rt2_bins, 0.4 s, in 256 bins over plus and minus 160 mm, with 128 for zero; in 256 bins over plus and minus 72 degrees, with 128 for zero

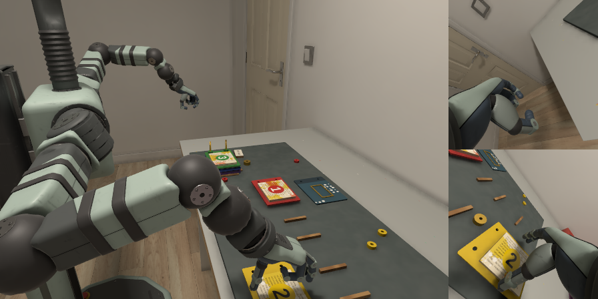R 353 -549 61, 2 0 -100, 98 -21 2, 81, tips 12 -11 103, 20 89 104, 5 90 106, -8 34 55. L 502 370 136, 0 0 -100, -99 -17 0, 17, tips 14 -19 90, 14 -60 91, 6 -36 63, -8 -34 56. Base. Camera 111 -847 469, 38 84 -39, 91 -42 -2

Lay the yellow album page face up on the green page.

0 128 128 112 128 128 128 0 127 130 129 128 122 129 128 125 128 128 128 128 128 128 128 128 128 128 199 128 128 128 128 128 128 128 128 128 128 128 128 128 128 128
